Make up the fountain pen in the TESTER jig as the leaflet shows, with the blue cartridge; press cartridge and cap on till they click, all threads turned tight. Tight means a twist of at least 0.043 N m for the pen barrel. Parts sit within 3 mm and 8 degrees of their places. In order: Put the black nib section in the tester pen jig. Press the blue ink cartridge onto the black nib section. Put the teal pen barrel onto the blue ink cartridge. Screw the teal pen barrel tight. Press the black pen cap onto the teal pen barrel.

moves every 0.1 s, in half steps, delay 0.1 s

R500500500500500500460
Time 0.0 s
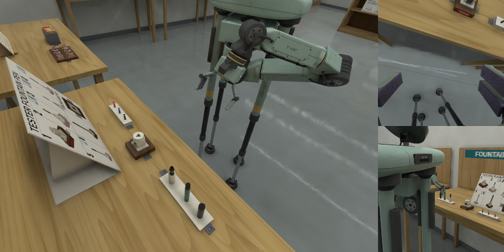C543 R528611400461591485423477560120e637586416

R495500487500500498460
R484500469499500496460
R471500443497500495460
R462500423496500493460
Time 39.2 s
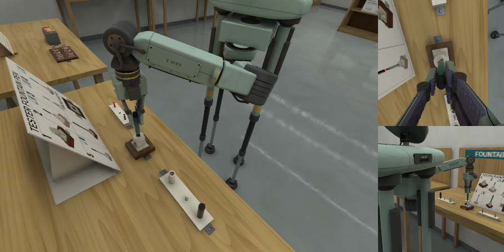C543 R465612370500600500593500538014e551578371

R498502500500614500500e500496502
R500502500500616500500
R500502500500614500500e498504499
R500500500500614500500e502494501
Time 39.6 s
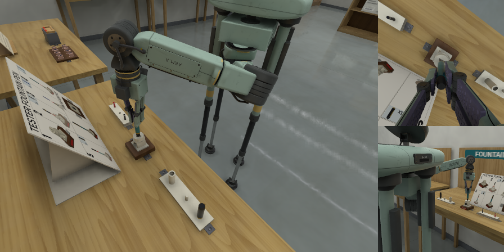C543 R465612370500600500591500458014e551578371

R500500500500616500500
R500502500500610500500
R500502500500584500500
R500500500500552500509
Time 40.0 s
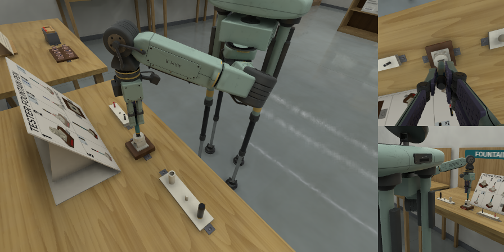C543 R465612370500600500534500406014e551579370

R500500500500522500500
hold
hold
R500500500500500500500
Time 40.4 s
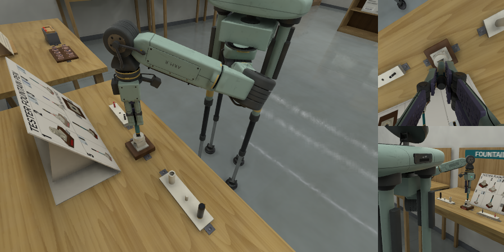C543 R465612370500600500519500402014e550581370

hold
hold
hold
R500500500500492500500
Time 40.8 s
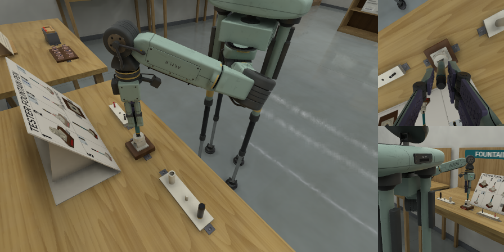C543 R465612370500600500519500402023e550581370

R500500500500456500500
R500500500500414500500
R500500500500390500500e509468510
R500500500500386500500
